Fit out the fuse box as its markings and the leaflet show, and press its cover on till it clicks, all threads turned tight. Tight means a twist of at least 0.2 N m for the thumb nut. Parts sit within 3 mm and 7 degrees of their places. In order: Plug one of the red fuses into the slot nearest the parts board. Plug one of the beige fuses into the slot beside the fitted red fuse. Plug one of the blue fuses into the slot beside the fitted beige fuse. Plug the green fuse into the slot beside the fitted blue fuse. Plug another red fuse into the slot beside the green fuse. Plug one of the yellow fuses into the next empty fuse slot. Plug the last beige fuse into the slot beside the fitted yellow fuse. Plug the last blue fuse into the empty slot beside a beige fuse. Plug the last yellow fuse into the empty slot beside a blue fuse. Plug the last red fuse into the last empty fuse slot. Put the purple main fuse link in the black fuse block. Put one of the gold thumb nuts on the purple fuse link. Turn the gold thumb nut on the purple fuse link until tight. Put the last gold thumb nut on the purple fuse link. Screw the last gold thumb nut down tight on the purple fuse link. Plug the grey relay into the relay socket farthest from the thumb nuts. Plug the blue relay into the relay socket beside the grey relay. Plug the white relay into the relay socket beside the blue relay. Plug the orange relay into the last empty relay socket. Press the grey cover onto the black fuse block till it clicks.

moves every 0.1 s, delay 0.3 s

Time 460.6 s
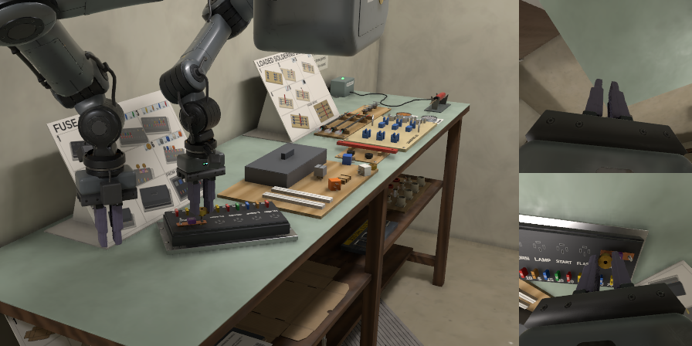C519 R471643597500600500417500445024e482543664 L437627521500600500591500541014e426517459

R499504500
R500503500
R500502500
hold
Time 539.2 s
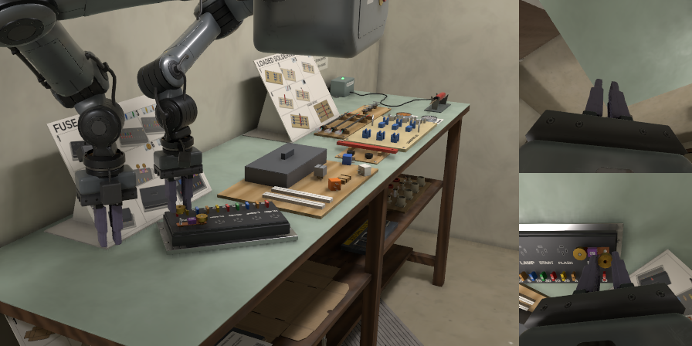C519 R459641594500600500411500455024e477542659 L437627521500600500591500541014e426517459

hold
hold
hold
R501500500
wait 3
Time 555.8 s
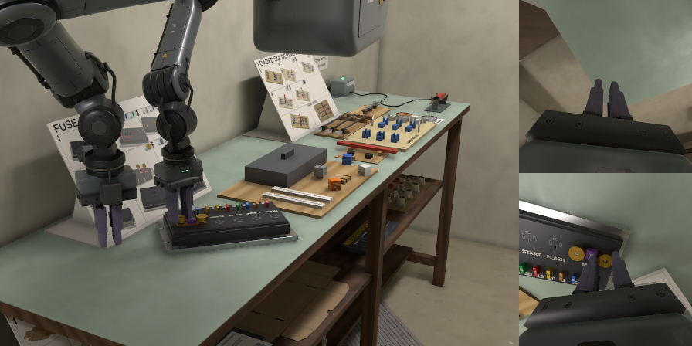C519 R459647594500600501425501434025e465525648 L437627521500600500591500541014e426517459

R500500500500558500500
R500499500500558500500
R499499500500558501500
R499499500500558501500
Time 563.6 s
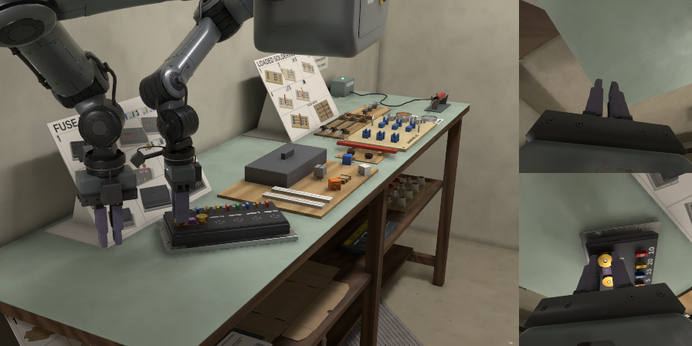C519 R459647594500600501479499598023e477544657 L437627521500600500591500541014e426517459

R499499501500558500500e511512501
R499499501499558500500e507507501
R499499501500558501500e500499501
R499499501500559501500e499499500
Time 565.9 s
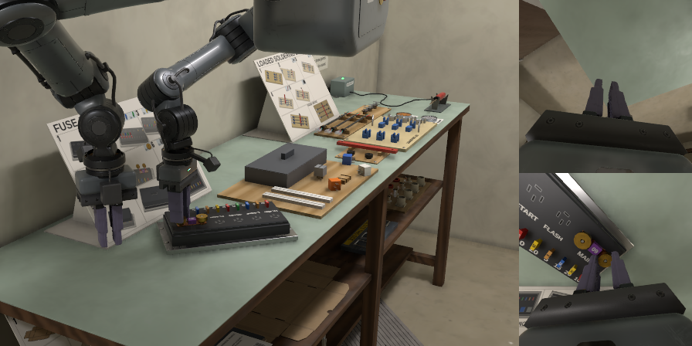C519 R459647594500600500468500405023e488557658 L437627521500600500591500541014e426517459

hold
R500500499500491500500
R500500499500468500500e491491500
R500500499500450500500
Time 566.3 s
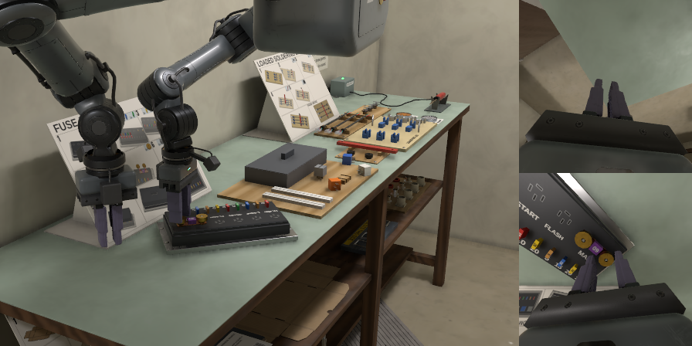C519 R459647595500600500468500405033e488557659 L437627521500600500591500541014e426517459

R500499500500444501500
R500500500500443500500e488484501
R500500501500443500500
R499499500500442500500
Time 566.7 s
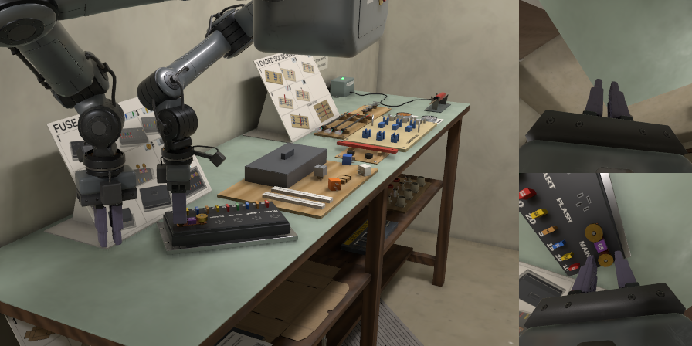C519 R459646594500600500532500405033e484552659 L437627521500600500591500541014e426517459

R501500500500443500500e487483497
R501500500500443500500
R500500500500443500500
R500500500500443500500e487482494
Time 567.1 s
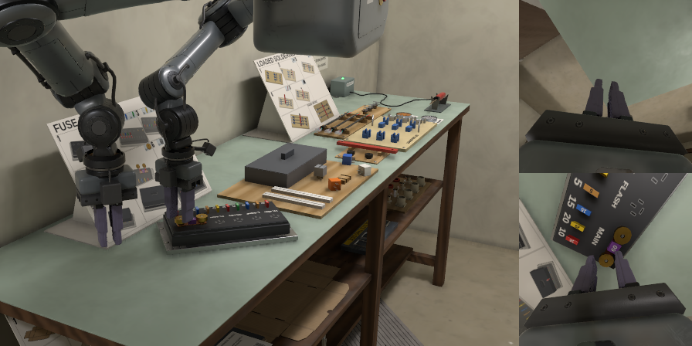C519 R459647594500600500593500463033e478545658 L437627521500600500591500541014e426517459

R500500500500443500500
R499499500500443500500
R500500500500443499500
R501500500500442499500e487480489
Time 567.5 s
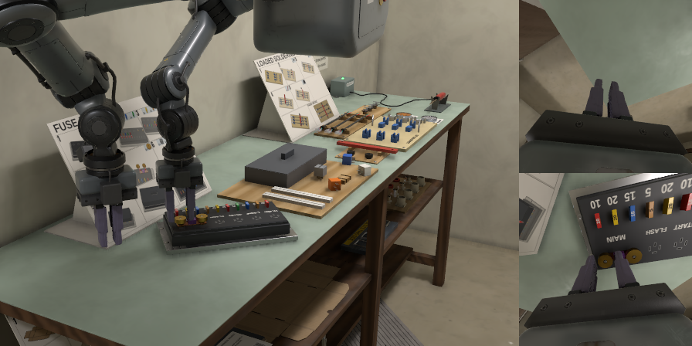C519 R459647594500600500593500538033e474539656 L437627521500600500591500541014e426517459

R500500500499442500500e492487493
R500499500499443500500e497495497
R501500501500443500500e498497498
R500500500500443500500e500500500
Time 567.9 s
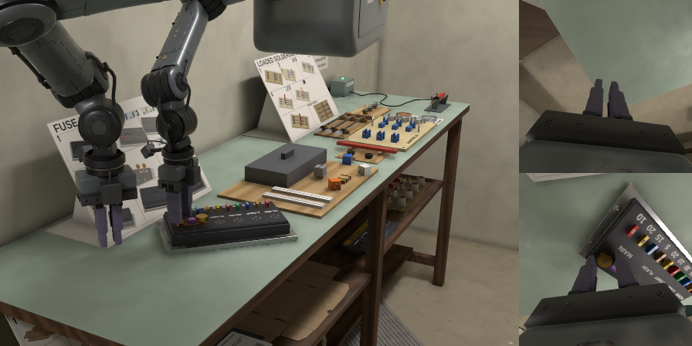C519 R459646594501600500530500595033e469531652 L437627521500600500591500541014e426517459

R499500499500443500500e500501500
R500500500500443500500e499498499
R500500500500442500500e500500500
R500500500500442500500e501501501
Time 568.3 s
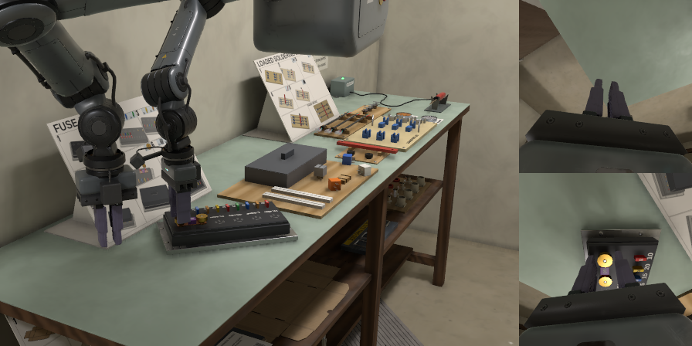C519 R459647594501600500447500585033e468530651 L437627521500600500591500541014e426517459

R500500500500443500500e499498500
R500500500499452500467e501500502
R500500500500474499500
hold
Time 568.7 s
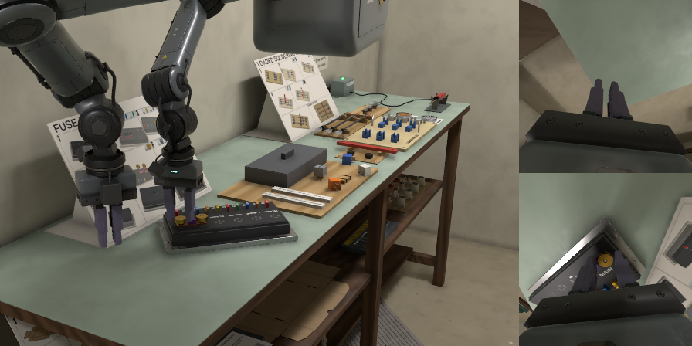C519 R459647594500600501401500514033e468530651 L437627521500600500591500541014e426517459

R499500500500499500500
R500500500
hold
R500500500500510500500
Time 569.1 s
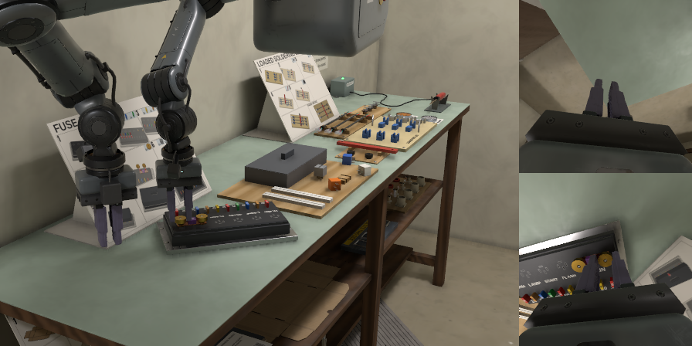C519 R459647595501600501402501480025e468530651 L437627521500600500591500541014e426517459

R500500500500532500500
R500500500500551500500
R500500500500558500500
R499499500500558500500
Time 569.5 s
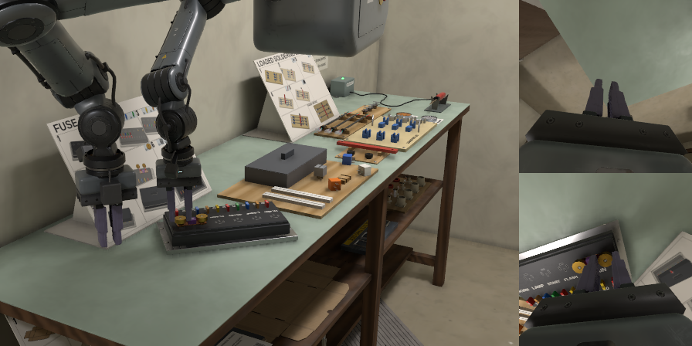C519 R459647595501600501400501492025e468530651 L437627521500600500591500541014e426517459

R499499500500558500500
R499499500500559500500
R499499500500558501500
R499499500501558500500
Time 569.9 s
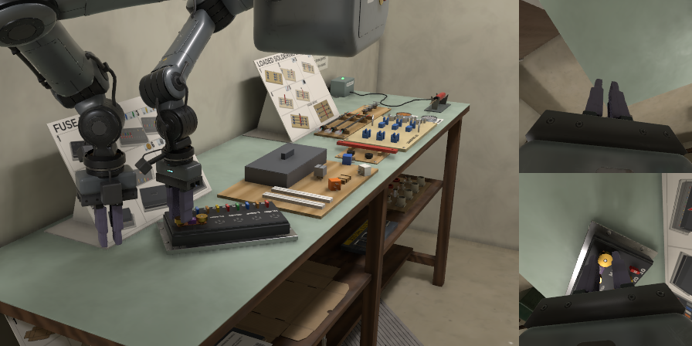C519 R459647595501600500429501571025e473538656 L437627521500600500591500541014e426517459

R498499500500559500500
R498499501500556500500
R498499501500548500500
R498499501501542501500
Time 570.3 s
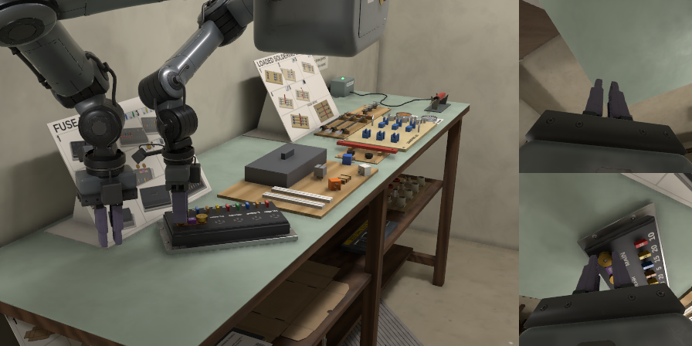C519 R459647594501600500522500598025e481548658 L437627521500600500591500541014e426517459

R499499501501540501500
R499499501500540500500e502502501
R500499501500540500500e498497501
R500500500500536500500
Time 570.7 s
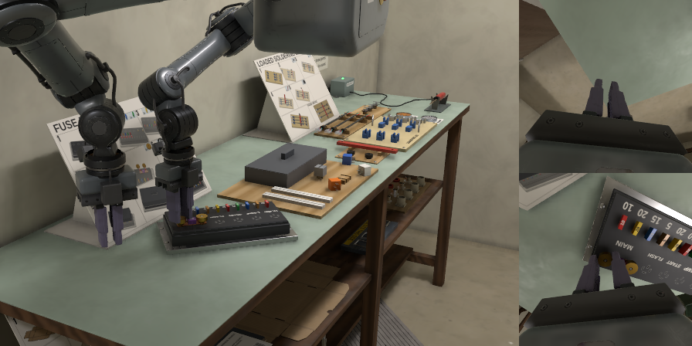C519 R459647594500600500578500563025e485554659 L437627521500600500591500541014e426517459

R500500499500525500500
R500500500500516500500e498498500
R500500500500514500500e494493500
R500500500500514500500
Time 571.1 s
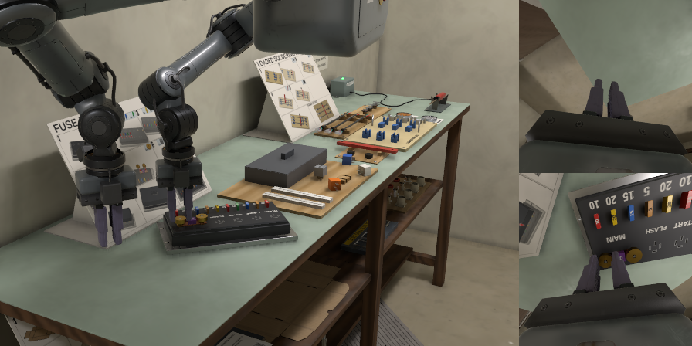C519 R459647595500600500598500520024e485554659 L437627521500600500591500541014e426517459

R500500500500495500500e502503500
hold
hold
hold
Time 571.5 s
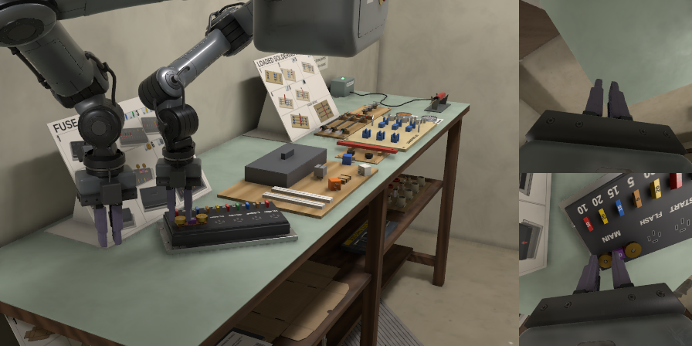C519 R459647595500600500600500504024e484553659 L437627521500600500591500541014e426517459

hold
R500500500500514500500
R500500500500526500500e499498500
R500500500500520500500
hold
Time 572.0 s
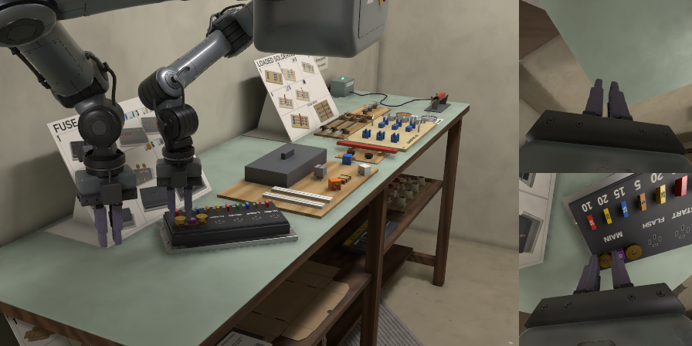C519 R459647595500600500600500510023e485553659 L437627521500600500591500541014e426517459

R500500500500502500500
hold
R500500500500501500510
R500500500500501500509
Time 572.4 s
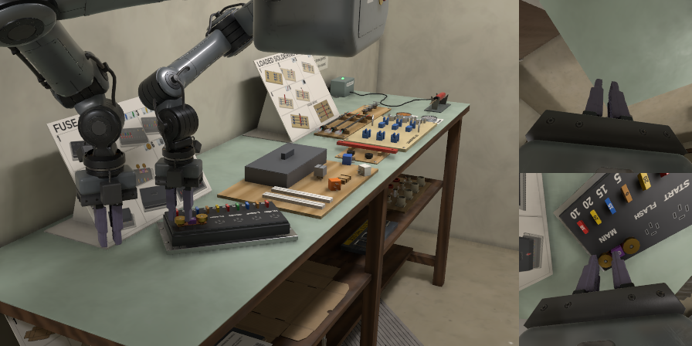C519 R459647595500600500599500487025e485553659 L437627521500600500591500541014e426517459

hold
hold
hold
R501497502
R503493505
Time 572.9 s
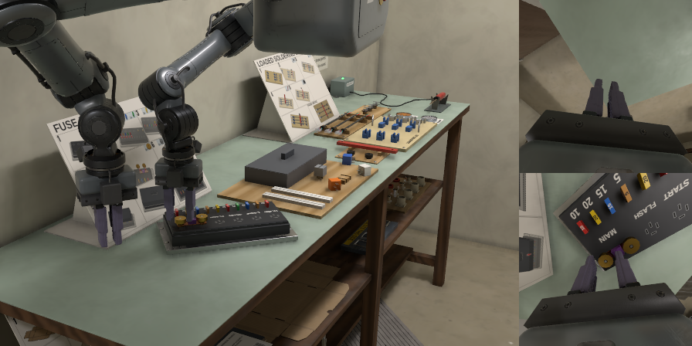C519 R459647595500600500599500487035e485553659 L437627521500600500591500541014e426517459

R511491514500501500500e504489516
R520492524500503500500e508482526
R529496536500504500500e520484535
R535499542500504500503e534488540
R538500545500504500500
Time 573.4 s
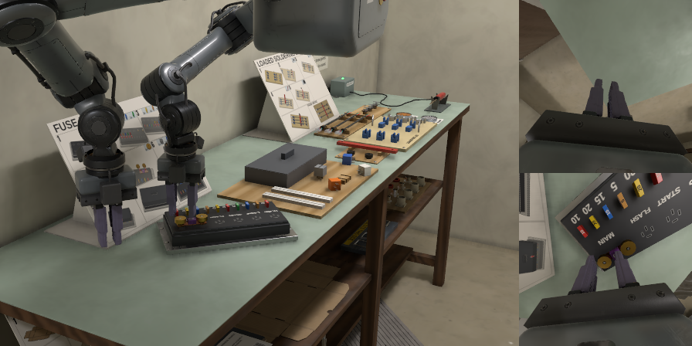C519 R461644597500600500599500486034e486551662 L437627521500600500591500541014e426517459

R537500545500505500500
R537501545500505500500e555490535
R538501545500504500500e558486531
R538501546500504500500e558480527
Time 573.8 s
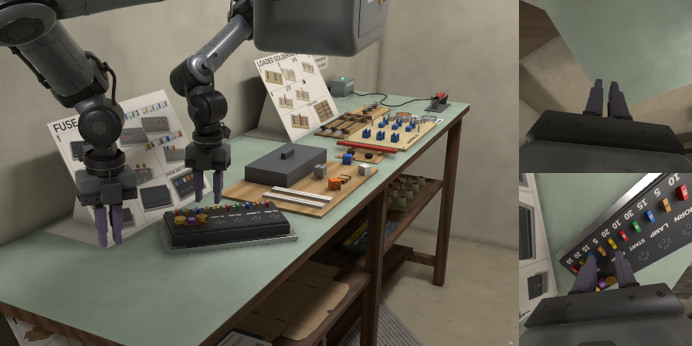C519 R475643615500600500598500480037e499545679 L437627521500600500591500541014e426517459

R537501546500505500500e557476522
R537501545500505500500
R538500545500505500500
R537500546500505500500
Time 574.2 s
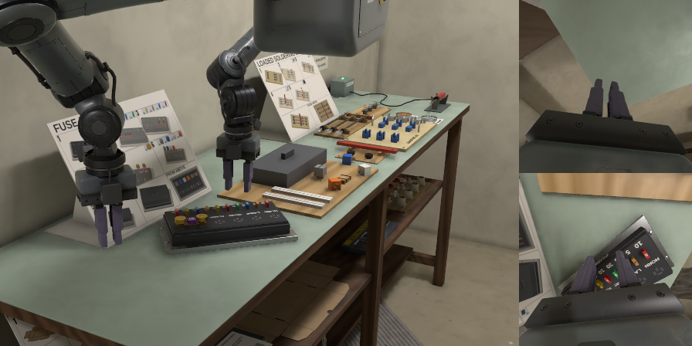C519 R492643635500600500596500473037e523538693 L437627521500600500591500541014e426517459

R537501546500504500500
R537501545500504500500
R538501545500505500500
R537500545500505500500
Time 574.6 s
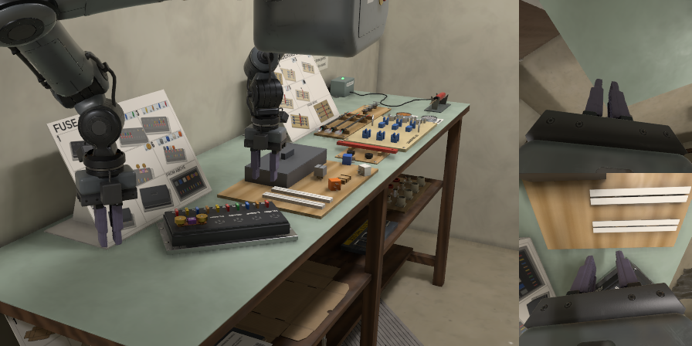C519 R508643656500600500594500466037e548526699 L437627521500600500591500541014e426517459

R537500545500504500500
R537501546500505500500
R537501545500505500500
R533502541500504500500
